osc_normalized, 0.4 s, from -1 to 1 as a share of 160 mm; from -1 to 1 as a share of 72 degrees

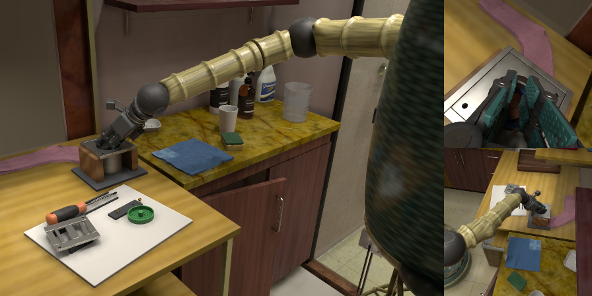R 939 -30 100, 67 14 -73, 21 -98 0, 16. Base. Camera 61 724 635, 48 -76 -43, -83 -56 6

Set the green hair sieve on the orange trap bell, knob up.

[-0.003, 0.004, 0.117, 0.000, 0.000, 0.000, 0.72, 0.000, 0.000, 0.000]
